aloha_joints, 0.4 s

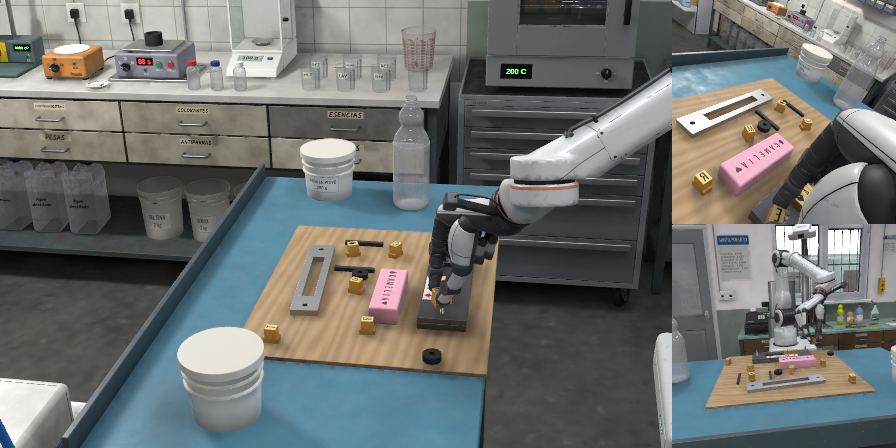R joints -29 -9 125 -70 72 102, 530 84 94, 27 4 -96, 45 -89 9, 4, tips 21 49 176, 22 84 178, 9 64 90, -15 60 80, -31 59 72. Torso joints 436. Base. Camera 359 1329 795, 23 -87 -43, -97 -24 -4
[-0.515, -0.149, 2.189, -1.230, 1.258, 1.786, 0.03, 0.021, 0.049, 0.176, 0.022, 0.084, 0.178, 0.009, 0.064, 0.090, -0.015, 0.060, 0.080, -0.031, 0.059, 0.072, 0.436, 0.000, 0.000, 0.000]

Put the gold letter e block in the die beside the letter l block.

[-0.332, -0.350, 2.394, -1.155, 0.725, 1.503, 0.00, 0.022, 0.059, 0.174, 0.024, 0.075, 0.175, 0.009, 0.063, 0.090, -0.015, 0.061, 0.079, -0.030, 0.059, 0.073, 0.436, 0.000, 0.000, 0.000]
